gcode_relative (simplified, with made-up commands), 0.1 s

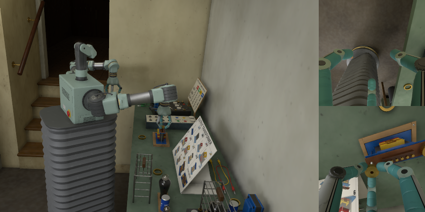R 521 -131 990, 0 0 -100, 97 23 0, 22, tips 0 -18 147, 16 10 146, -18 10 147. L 398 401 1049, 1 0 -100, 100 0 1, 81, tips 0 48 146, 42 -25 146, -42 -24 147. Base. Camera -449 -1477 1779, 53 77 -36, 84 -54 8

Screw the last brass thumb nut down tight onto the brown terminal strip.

T1 G91 G1 X-0.3 Y0.4 Z-3.7 A0.0 B0.0 C0.0 S7.0
T2 G91 G1 X0.0 Y0.0 Z0.0 A0.0 B0.0 C0.0 S80.5
